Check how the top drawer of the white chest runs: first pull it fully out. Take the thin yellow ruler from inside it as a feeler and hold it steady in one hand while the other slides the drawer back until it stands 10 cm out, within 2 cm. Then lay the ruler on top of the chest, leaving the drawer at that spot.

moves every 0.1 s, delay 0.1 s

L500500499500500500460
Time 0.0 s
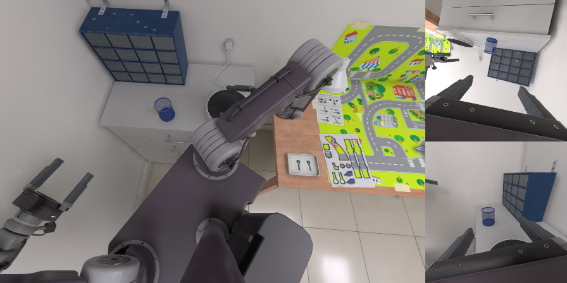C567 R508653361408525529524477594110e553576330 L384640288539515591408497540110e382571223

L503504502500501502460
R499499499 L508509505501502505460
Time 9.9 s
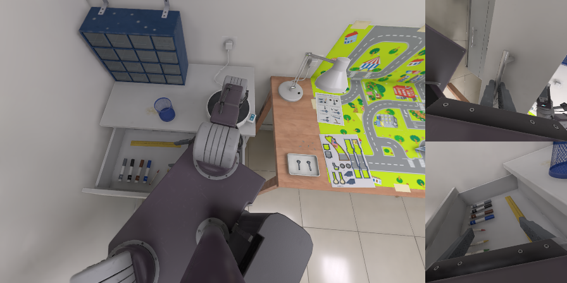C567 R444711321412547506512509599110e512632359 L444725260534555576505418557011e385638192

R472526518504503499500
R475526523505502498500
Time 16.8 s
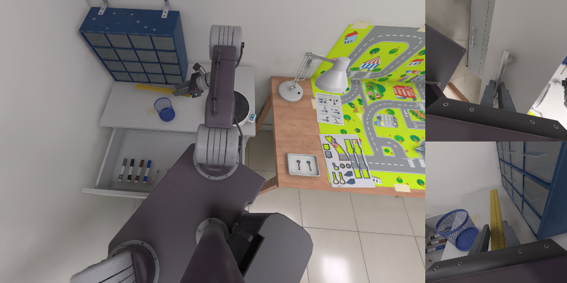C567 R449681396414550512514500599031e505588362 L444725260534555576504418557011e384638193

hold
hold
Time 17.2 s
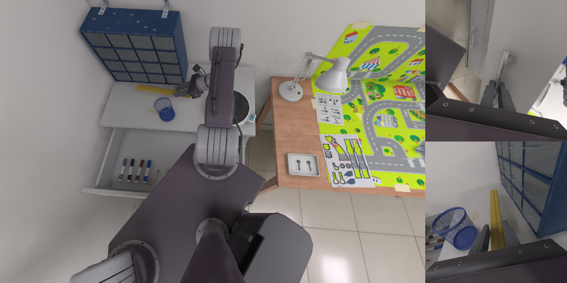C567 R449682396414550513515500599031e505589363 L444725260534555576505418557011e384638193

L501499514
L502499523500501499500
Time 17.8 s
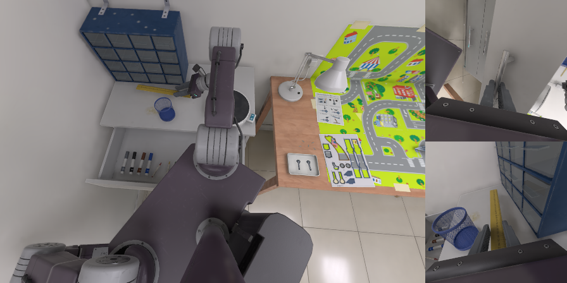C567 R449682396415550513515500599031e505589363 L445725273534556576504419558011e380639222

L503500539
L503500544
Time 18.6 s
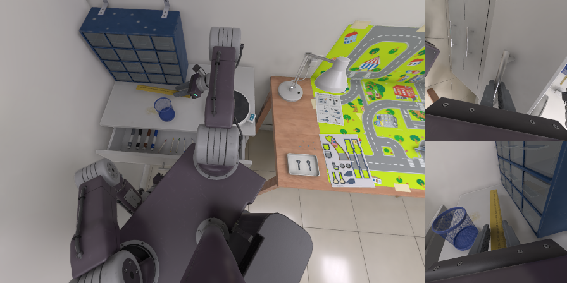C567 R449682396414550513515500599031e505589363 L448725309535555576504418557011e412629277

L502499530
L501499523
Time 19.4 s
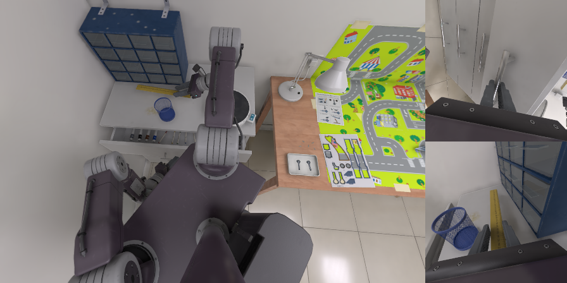C567 R449682396414550513515500599031e505589363 L449725320536555575504419558011e419626282

hold
hold
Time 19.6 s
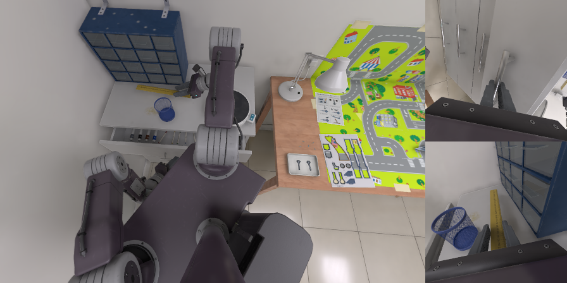C567 R449682396414550512515500599031e505589362 L449725319536555575505419558011e419626281

hold
hold
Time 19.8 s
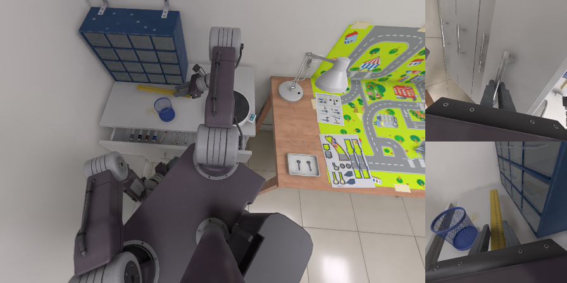C567 R449682396414550512515500599031e505589362 L449725319536555575505419558011e419626281

L500499499
hold
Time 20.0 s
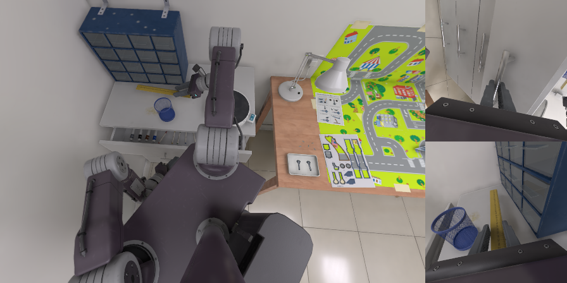C567 R449682396414550513515500599031e505589362 L449725319536555575505419558011e419626281

hold
hold
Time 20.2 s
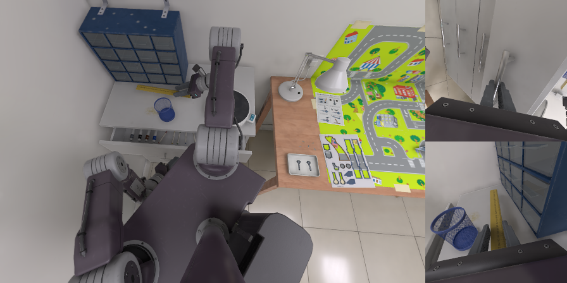C567 R449682396414550512515500599031e505589362 L449725319536555575505419558011e419626281

R500503499500500498500 L500499499500500500522
R500508499500500496500
R500512499499500494500
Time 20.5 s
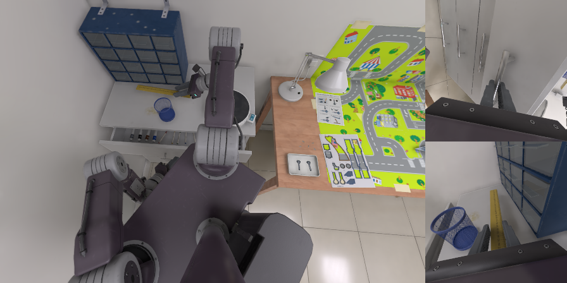C567 R449683396415552512515500599031e504589362 L449725319536555575505419558031e419625281

R500514499499500493500 L499499498
R499513499500500493500 L496494493501500499500
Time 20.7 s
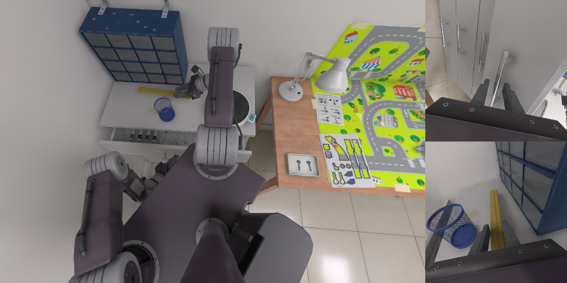C567 R449685396417555512515500599031e503589363 L449725319536556575505419558033e419625281

R499511499500500494500 L493488488
R500508499499500495500 L490483480500500499500
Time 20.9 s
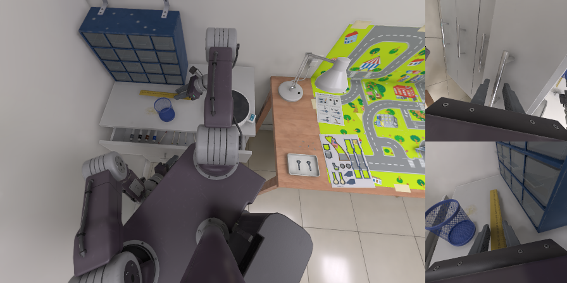C567 R448689396420559512514500599031e502589363 L448724318536555575504418558033e417625280

R500507498499500496500 L489482475
R500505498500500497500 L490484478
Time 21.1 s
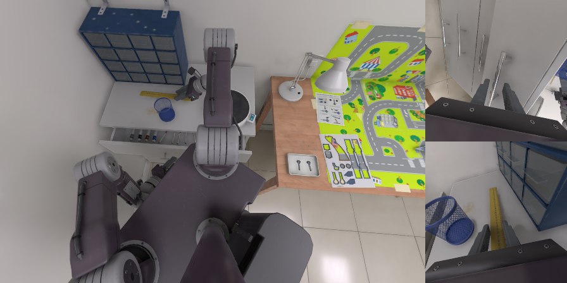C567 R448691396422562511514500599031e500590363 L445720313536555575503418558033e410621278

R500503499500500497500 L492488483
L496493490
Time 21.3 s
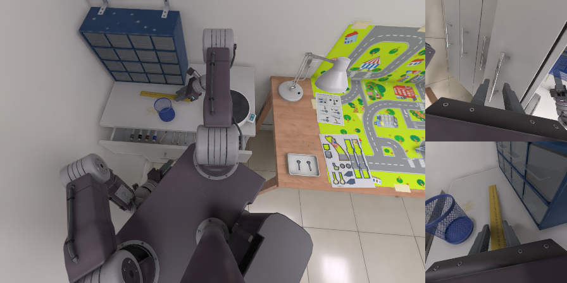C567 R448692396423563511514500599031e500590363 L444717309536555575503418558033e407620277

hold
hold
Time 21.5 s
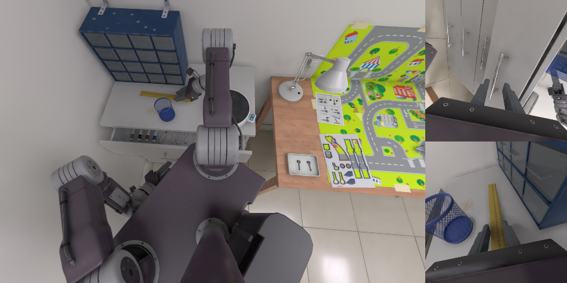C567 R448692396424564511514500599031e500590363 L443716307536555575503418558033e404619275

hold
hold
R500499498
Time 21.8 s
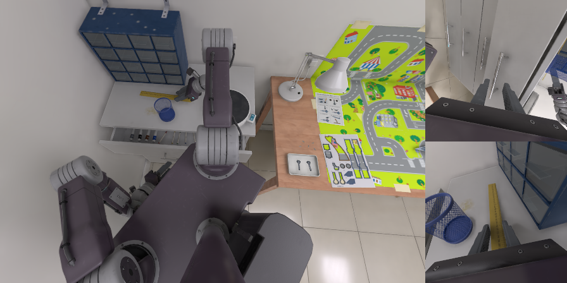C567 R448692396424564511514500599031e500590363 L443716307536555575503418558033e404619275

L501500498
R500499498
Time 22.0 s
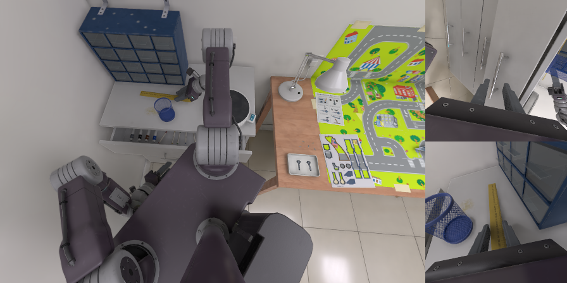C567 R448692396424564511514500599031e500590363 L443716307536555575503418558033e404619275

hold
hold
hold
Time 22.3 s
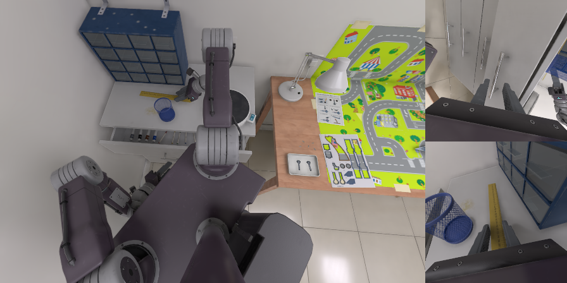C567 R448692396424564511514500599031e500590363 L443716307536555575503418558033e404620275

R500501499
R500503499
R501504498 L500499499
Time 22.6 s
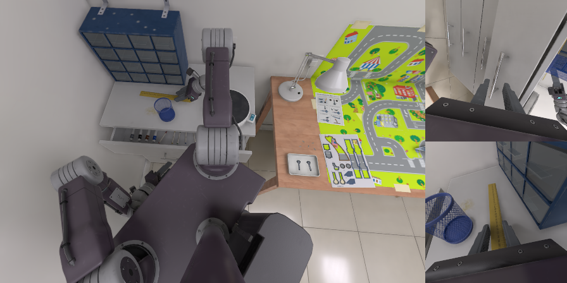C567 R448693396424564511514500599031e500590363 L443716307536555575503418558033e404620275

R501504498
R500503499
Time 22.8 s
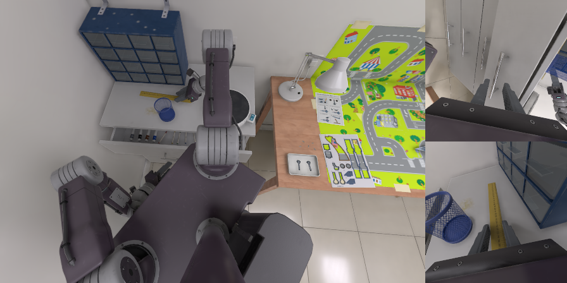C567 R448694396424564511514500599031e500591363 L443716307536555575503418558033e404620275

R500503499
R500504499
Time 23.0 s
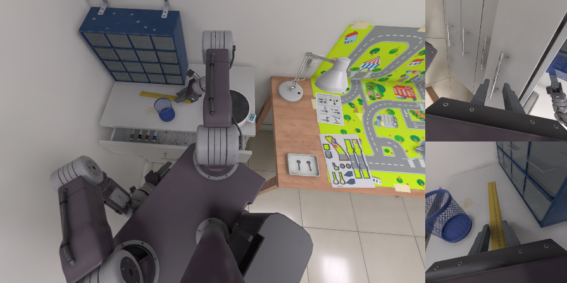C567 R448695396424564511514500599031e500592363 L443716307536555575503418558033e404620275

R500499499
hold
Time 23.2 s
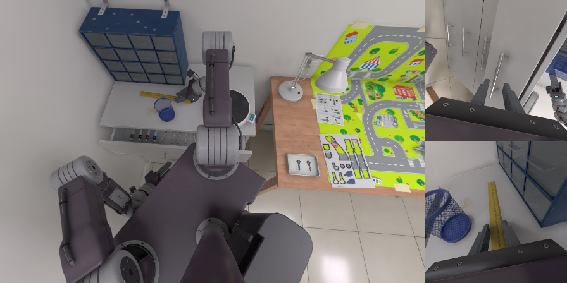C567 R448695396424564511514500599031e500592364 L443716307536555575503418558033e404620275

hold
hold
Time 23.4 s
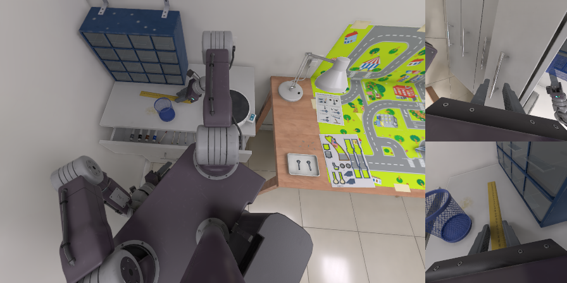C567 R448695396424564511514500599031e500592364 L443716307536555575503418558033e404620275

hold
hold
R500499498500500500517
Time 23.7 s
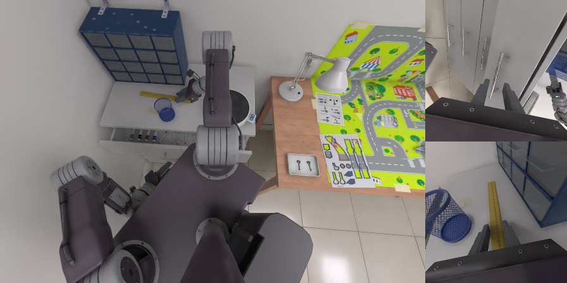C567 R448695396424564511514500599031e500592363 L443716307536555575503418558033e404620275

hold
hold
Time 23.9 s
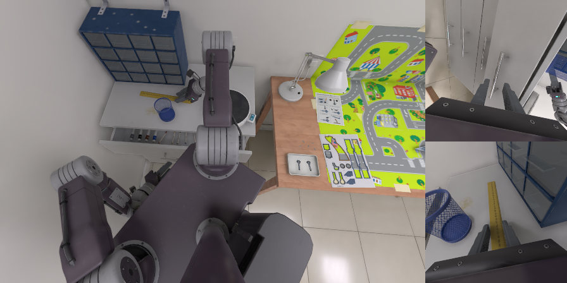C567 R448695396424564511515500599031e500592363 L443716307536555575503418558033e404620275

hold
R501498499
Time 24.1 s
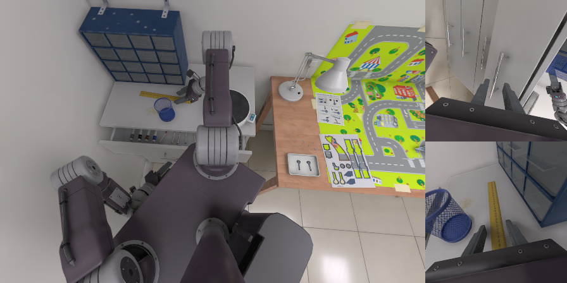C567 R448695396424564511514500599048e500592363 L443716307536555575503418558033e404620275

R503491499
R506482498
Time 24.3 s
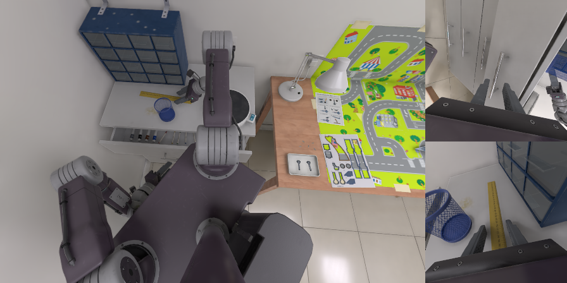C567 R449694396424565511514500599048e500591363 L443716307536555575503418558033e404620275

R509473497
R511467497
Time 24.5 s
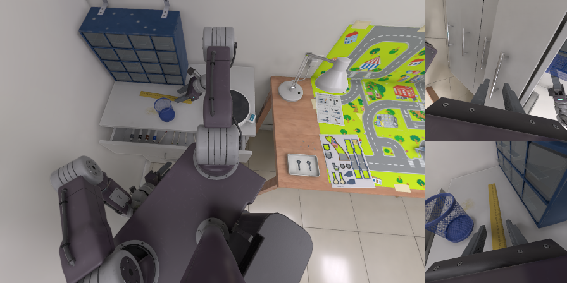C567 R450690395424565511515500599048e501589362 L443716307537555575503418558033e404620275

R511467497
R511470497
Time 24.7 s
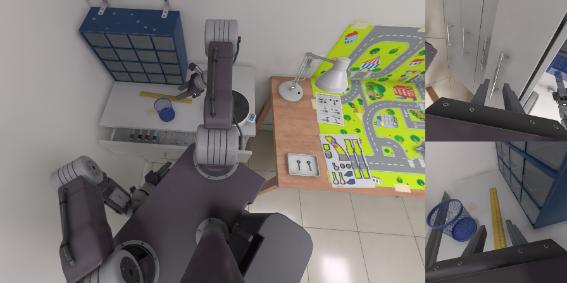C567 R452683395425565511515500599048e502583361 L443716307537555575503418558033e404620275

R509475498
R506481498
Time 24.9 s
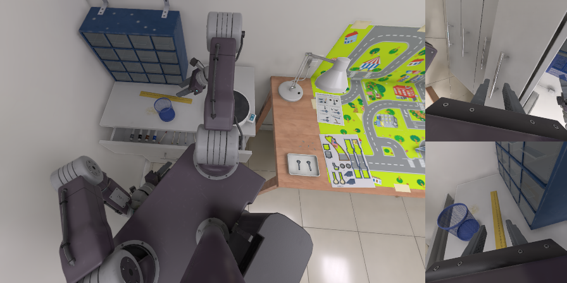C567 R455677395425565511515500599048e504577359 L443716307537555575503418558033e404620275

R503489498
hold
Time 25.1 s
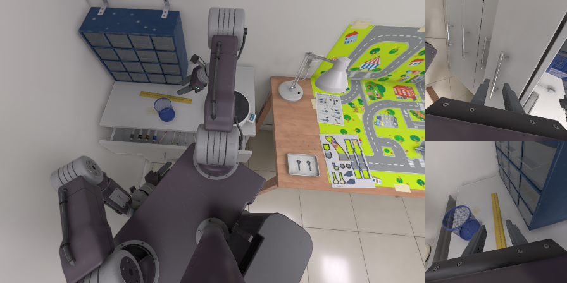C567 R456674395425565511515500599048e504574357 L443716307536555575503418558033e404620275

hold
hold
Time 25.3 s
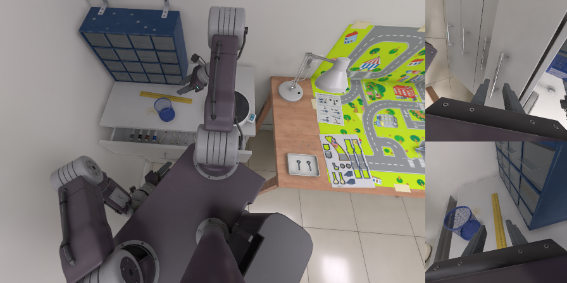C567 R456673395424565511515500599048e505573357 L443716307536555575503418558033e404620275

hold
hold
